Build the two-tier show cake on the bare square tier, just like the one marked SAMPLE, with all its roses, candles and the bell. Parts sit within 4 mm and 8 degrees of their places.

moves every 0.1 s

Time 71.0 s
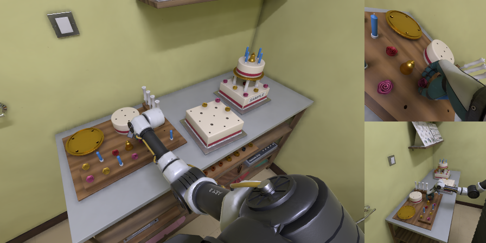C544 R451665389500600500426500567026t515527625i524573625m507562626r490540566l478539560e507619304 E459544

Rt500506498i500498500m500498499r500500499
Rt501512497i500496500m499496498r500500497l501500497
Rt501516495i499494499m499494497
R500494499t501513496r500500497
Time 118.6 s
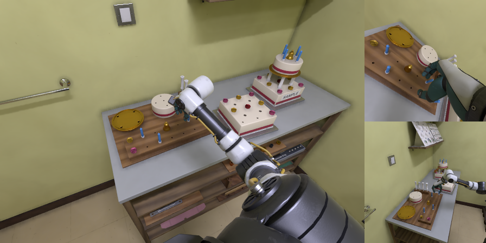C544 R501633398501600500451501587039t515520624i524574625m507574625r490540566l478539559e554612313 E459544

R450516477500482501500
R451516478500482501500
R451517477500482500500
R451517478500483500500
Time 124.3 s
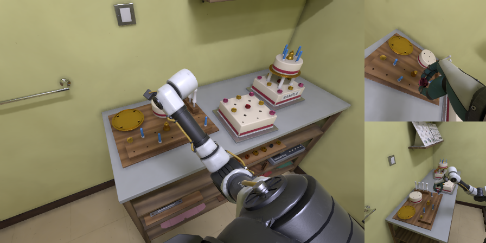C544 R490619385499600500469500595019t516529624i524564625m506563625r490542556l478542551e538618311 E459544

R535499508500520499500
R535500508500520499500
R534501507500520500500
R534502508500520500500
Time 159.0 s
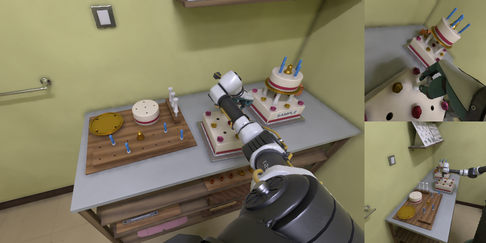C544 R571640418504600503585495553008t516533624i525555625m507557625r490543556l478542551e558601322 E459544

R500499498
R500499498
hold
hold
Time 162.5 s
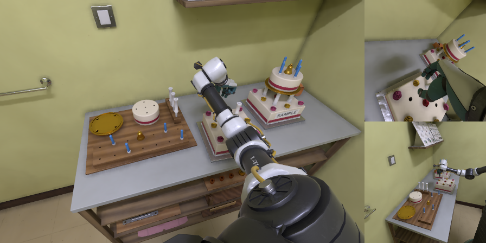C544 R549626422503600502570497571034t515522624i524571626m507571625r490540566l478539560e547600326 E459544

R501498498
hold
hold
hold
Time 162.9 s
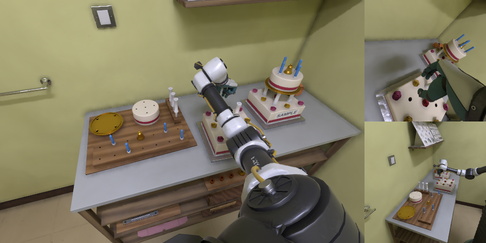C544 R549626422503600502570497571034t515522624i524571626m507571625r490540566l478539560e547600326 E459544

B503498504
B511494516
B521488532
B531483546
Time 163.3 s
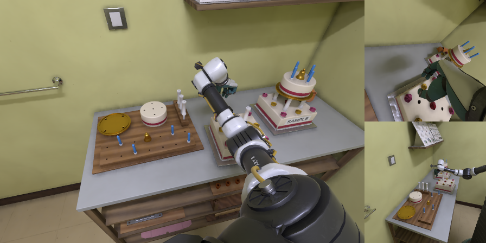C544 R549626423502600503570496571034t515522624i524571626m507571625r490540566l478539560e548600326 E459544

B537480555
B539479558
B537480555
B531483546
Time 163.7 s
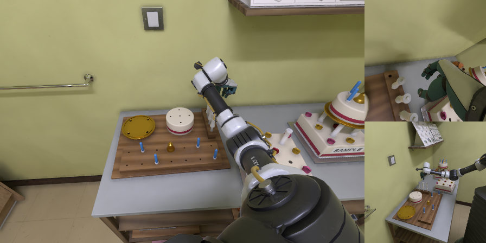C545 R549627421503600502570497571034t515522624i524571626m507571625r490540566l478539560e547600324 E459544

B521488532
B510495515
hold
hold
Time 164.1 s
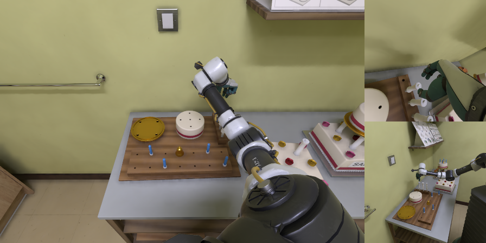C545 R549626420503600502570496571034t515522624i524571626m507571625r490540566l478539560e549601323 E459544

hold
hold
hold
hold
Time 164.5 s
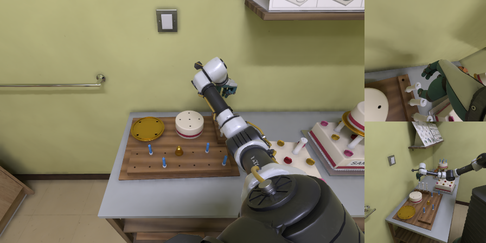C544 R549626422502600502570497571034t515522624i524571626m507571625r490540566l478539560e547600326 E459544

hold
R500497497
hold
hold
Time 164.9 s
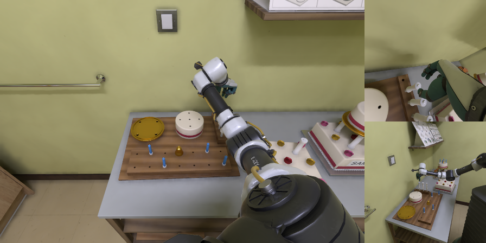C544 R549626422503600502570497571034t515522624i524571626m507571625r490540566l478539560e547600326 E459544

R502507497
R503517497
R503525497
R501526498
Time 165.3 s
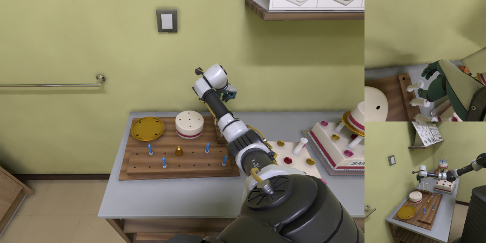C544 R550634421503600502570497571034t515522624i524571626m507571625r490540566l478539560e548602324 E459544

R500523498
R499518498
R500514498
R500512498
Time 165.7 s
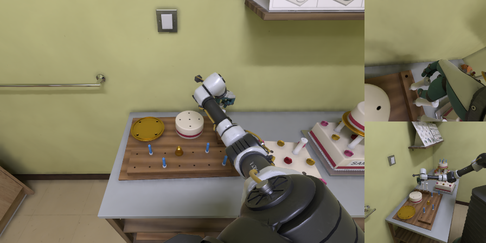C544 R550642421503600502570497571034t515522624i524571626m507571625r490540566l478539560e547605323 E459544

R500507498
hold
hold
Rt500505500i500493500m500495500
hold
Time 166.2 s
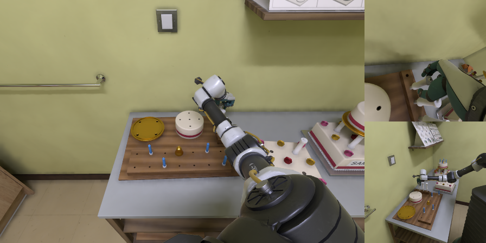C544 R550644421503600502570497571034t515522624i524571626m507571625r490540566l478539560e546605322 E459544

Ri500493499m500495500
Rt500504500i500493499m500495500
Rt500504500i500494500m500495500
Rt500504500m500495500
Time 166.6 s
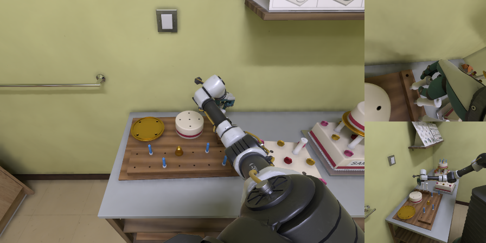C544 R550644421503600502570497571019t515528624i524561625m507563625r490540566l478539560e546605322 E459544

Rt500504500i500495500m500495500
Rt500504500i500494500m500495500
Rt500499500i499499500m500495500
Rm500495500
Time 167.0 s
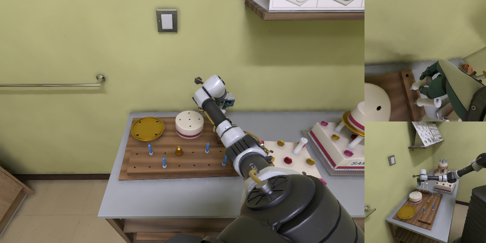C544 R550644421503600502570497571013t515530625i525558626m507557625r490540566l478539560e546605322 E459544

Rm500495500
Rm500497500
Rt501512497i499494498m499497498r500500499l501500499
Rt501519495i499491497m499495497r500500497l501500497
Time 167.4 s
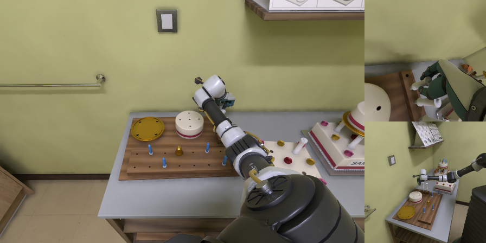C544 R550644421503600502570497571013t515528625i523558626m507554626r490540566l478539560e546605322 E459544

R500497498t501516496m499496497
R500490498t501516496i499490497m500494497r500500497
R500481499t502517494i498489496m500493496r500500497l501500497
R499471499i497488496
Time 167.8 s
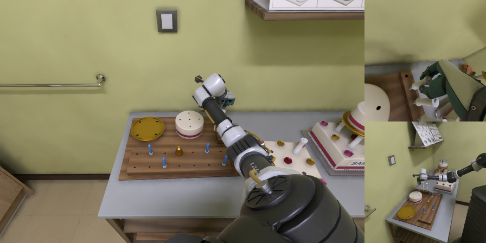C544 R550641421503600502570497571008t514532624i525558626m506554625r490540562l479539556e547605322 E459544

R498463499r500500497
R491457503m499494497r500501497l500500498
R484460507
R479481509
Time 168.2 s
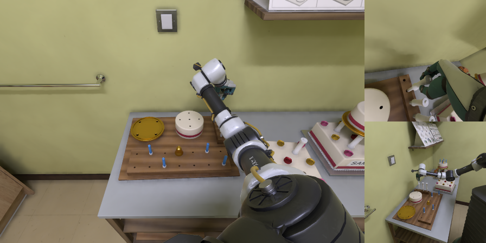C544 R547626423502600502570497571008t514532624i524558626m506553624r490540559l479539553e544600327 E459544

R480503508i498488495r500501498l500501498
R487510505t503518495i497487495
Rt503516495
Ri497488495r500501499l500501499
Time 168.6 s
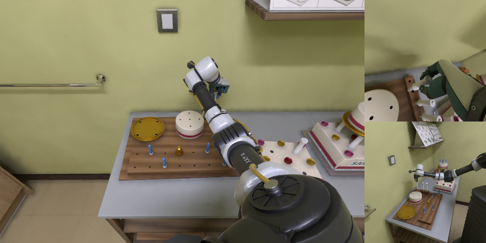C544 R542628426503600502570497571008t514532624i524558626m506553624r490541557l479540552e537599328 E459544

R501498497
hold
Rr499501499l500501500 B499498496
B496493485
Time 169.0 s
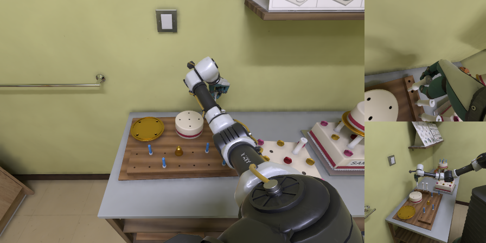C544 R542628426503600502570497571008t514532624i524558626m506553624r490542556l478541551e537599328 E459544

B493487470
B489481456
B485476444
B482472435
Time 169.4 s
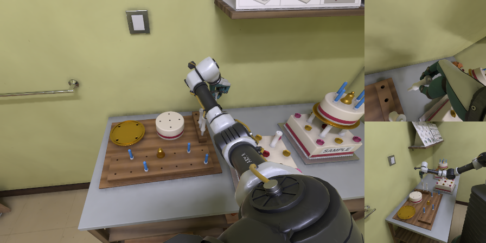C545 R543628425503600502570497571008t514532624i524558626m506553624r490543556l478542551e539599328 E459544

B481470431
B482470432
B483472435
B485477445
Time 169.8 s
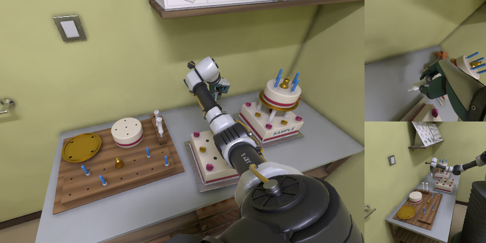C545 R541628425502600502570497571008t514532624i524558626m506553624r490543556l478542551e536599328 E459544

Rt504517495i497487495m500495498 B488482456
B493488472
B497494487
hold
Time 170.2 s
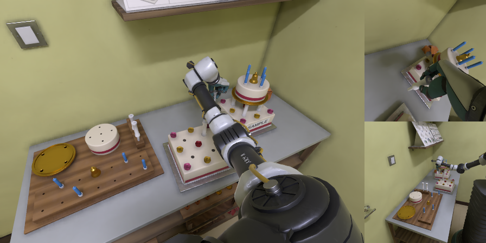C544 R541627425502600502570497571008t515532624i523558626m506553625r490543556l478542551e535599328 E459544

hold
hold
hold
hold
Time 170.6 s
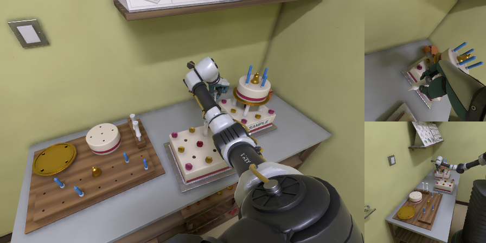C544 R542628425503600502570497571008t515532624i523558626m506553625r490543556l478542551e538599328 E459544

hold
hold
hold
hold
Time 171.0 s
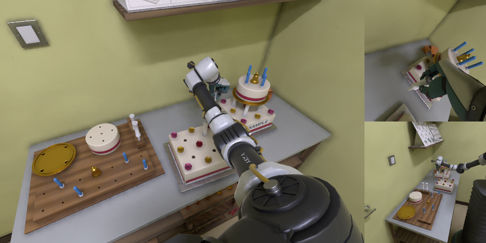C544 R542628425503600502570497571008t515532624i523558626m506553625r490543556l478542551e537599328 E459544

Rt503517494i498486494m500497498
R500497497
R494491490500495500500
R487483480500490500500
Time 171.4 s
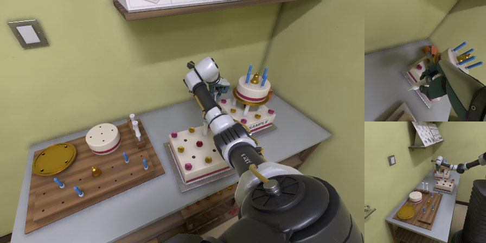C544 R541627424502600502569497573008t514532624i525557625m506553624r490543556l478542551e538600327 E459544

R480478471500485500500
R476478466500482500500t504519494i496485494m500495498
R474480465500481500500t505522492i496484493m500494497
R474482465499480501500t505524491i496482493m500493497
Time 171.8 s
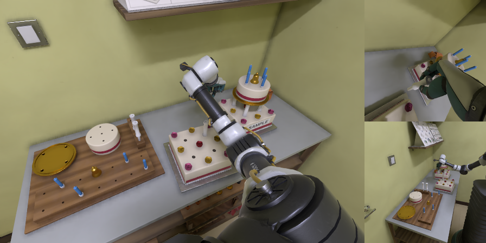C544 R532619413503600504550496586008t514532624i524557625m506553624r490543556l478542551e548605322 E459544

R473484465499480501500
R474485465499481500500i495482492
R474487465499481500500i492481491
R473488464499480501500
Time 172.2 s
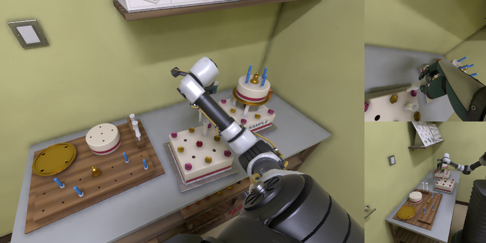C544 R521614399502600504525496597006t514534624i526557626m506552624r490543556l478542551e557607317 E459544

R473491465499480501500t507522491i494481491
R473494465500481501500t502523491i503481493m500501500
R473500465500481501500t499523491i503482493m501503501
R474506467499481500500t498522492i500478491
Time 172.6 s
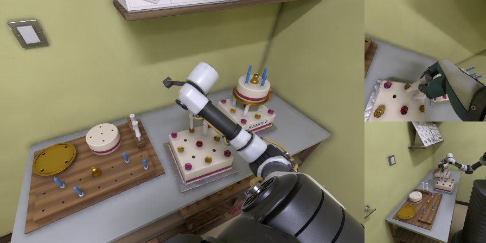C544 R512612387500600504501496600006t519534624i522560627m506549623r490543556l478542551e564607313 E459544

R480514474499485500500i496477490m500499500
R486520483500491500500t502518494i496479491r500501500
R492516492500496501500t504518494
R496507497t502517494i501481492m501502501
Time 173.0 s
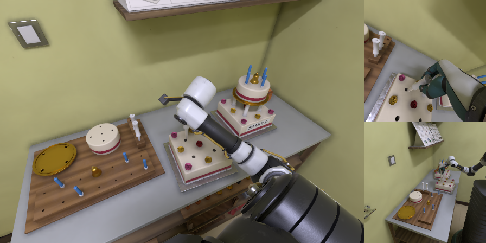C544 R505619378499600504483496599006t515533624i522559626m506550623r490543556l478542551e564612308 E459544

Rt501517494m501503501
Rm500502501
hold
hold
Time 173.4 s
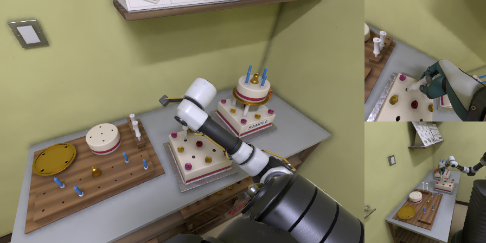C544 R505619378499600503483496598007t514533624i522559626m506551624r490543556l478542551e564612308 E459544

hold
Rt503518494i498481492m501500500
hold
R498499500t503519493i498480492
R497499500
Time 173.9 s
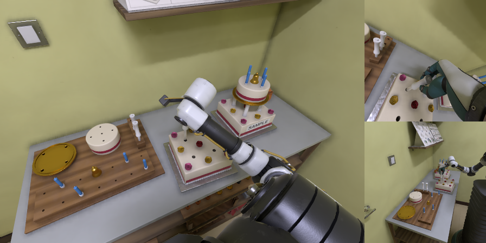C544 R505619378499600503483496599007t514533624i523559626m506551624r490543556l478542551e564612308 E459544

Rt503520493i497480491
Ri496480491
Rt504520493m499499500
hold
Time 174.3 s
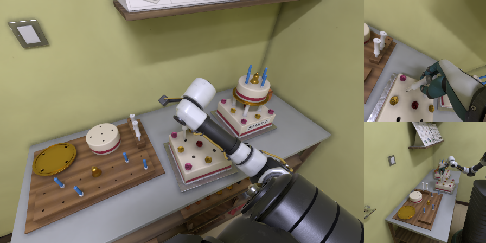C544 R505619378499600503483496599006t513534624i523558626m506551624r490543556l478542551e563613307 E459544

R500499500t505521492i497479491
R502501500502499499500
R502503500503499499500t506519493i494481491
R501504500502500500500t509509498i490488495m500497498
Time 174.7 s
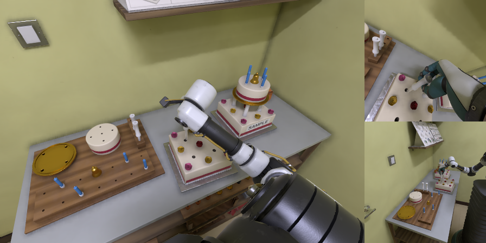C544 R506620378500600505482495598001t510537622i530555625m506551624r490543556l478542551e565612307 E459544

R500505499t511509498i492486494m500496497
R499506499t507512497i498482494m500500499
R498508499t504514495i497480492m500502501
R499511499m500503501
